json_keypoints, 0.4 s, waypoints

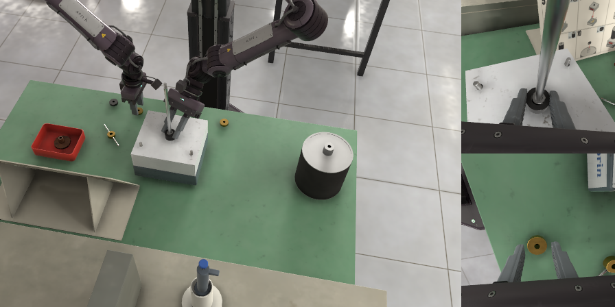R 332 -166 794, 0 -1 -100, 100 -8 0, 38. L 497 2 899, 70 -30 -65, -39 -92 0, 31. Base. Camera 1376 309 2025, -59 -8 -80, -18 98 4
{"right": {"points": [332.0, -165.5, 914.3, 302.8, -163.8, 794.4, 360.5, -168.5, 794.2]}, "left": {"points": [413.6, 37.9, 977.4, 487.5, -21.2, 899.4, 507.4, 26.0, 899.2]}, "base": [0.0, 0.0, 0.000]}

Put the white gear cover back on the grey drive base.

{"right": {"points": [330.4, -165.2, 895.7, 300.8, -163.2, 775.9, 358.5, -168.5, 775.5]}, "left": {"points": [413.1, 38.3, 977.6, 493.1, -7.1, 899.8, 500.9, 11.3, 899.7]}, "base": [-0.2, -0.1, 0.000]}
